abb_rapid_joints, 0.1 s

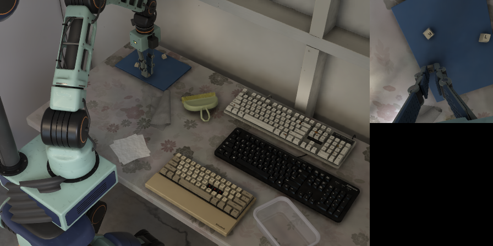R joints -29 44 -16 87 15 51 -75, 563 173 37, 0 0 -100, 99 -13 0, 13. Torso joints 252. Base. Camera -599 -873 1332, 56 42 -71, 60 -80 0
MoveAbsJ [-28.8,44.1,-16.1,86.9,14.5,51.2,-74.8], vmax, fine, tool0;
g_MoveTo 12.8;
Set_torso [252.0];
Set_base [0.0,0.0,0.0];

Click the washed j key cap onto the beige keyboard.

MoveAbsJ [-29.0,42.8,-16.5,87.4,14.3,52.0,-73.9], vmax, fine, tool0;
g_MoveTo 0.0;
Set_base [-0.2,-0.2,0.0];
